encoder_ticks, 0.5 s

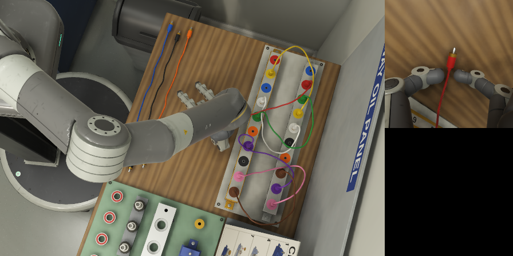R joints 40 67 47 100 138 -60 107, 562 -32 -1, -15 5 -99, -56 82 13, 14, tips 0 -20 158, 30 125 157, 0 18 160, -30 125 157. Torso joints 871. Base. Camera 543 -364 1408, -2 23 -97, 99 10 0
2508,2814,2581,3189,3615,1369,3264,14,0,-20,158,30,125,157,0,18,160,-30,125,157,871,0,0,2048

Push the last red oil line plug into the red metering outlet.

2506,2817,2577,3188,3609,1375,3264,6,0,-16,158,30,124,157,0,14,160,-30,125,157,871,0,0,2048
